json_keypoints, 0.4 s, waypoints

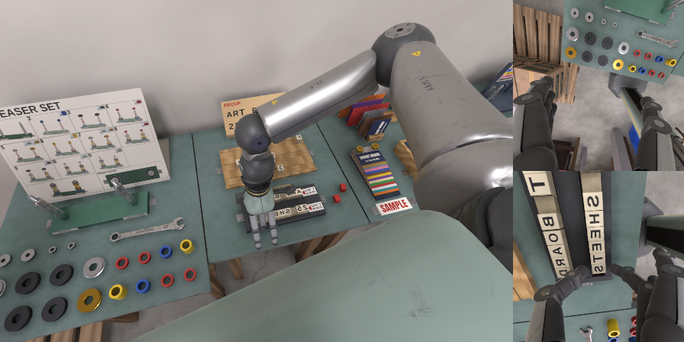R 367 -140 869, -8 1 -100, -98 16 8, 32, tips 0 -25 145, 23 84 142, 0 25 146, -23 84 142. L 347 444 1176, 0 0 -100, 0 -100 0, 126, tips 0 76 145, 23 -74 147, 0 -74 147, -23 -74 147. Base. Head -23 56. Camera 119 -26 1509, 51 -22 -83, -39 -92 0
{"right": {"points": [376.2, -140.9, 988.8, 392.5, -144.1, 867.2, 341.4, -136.0, 871.2], "thumb": [0.0, -24.9, 144.8], "index": [23.0, 84.2, 141.9], "middle": [0.0, 24.7, 146.5], "ring": [-23.0, 84.2, 141.9]}, "left": {"points": [347.7, 444.7, 1296.4, 347.2, 371.4, 1176.6, 347.5, 517.5, 1176.2], "thumb": [0.0, 75.7, 144.9], "index": [23.0, -74.1, 146.5], "middle": [0.0, -74.1, 146.5], "ring": [-23.0, -74.1, 146.5]}, "base": [0.0, 0.0, 0.000], "head": [-0.402, 0.978]}

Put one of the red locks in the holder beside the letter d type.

{"right": {"points": [358.3, -285.2, 1002.4, 379.4, -289.8, 880.4, 318.8, -278.3, 885.2], "thumb": [0.0, -31.5, 144.7], "index": [23.0, 102.4, 128.7], "middle": [0.0, 28.5, 146.4], "ring": [-23.0, 102.4, 128.7]}, "left": {"points": [347.2, 443.8, 1296.9, 346.8, 370.5, 1177.0, 347.1, 516.6, 1176.7]}, "base": [-0.1, -0.1, 0.000], "head": [-0.400, 0.977]}
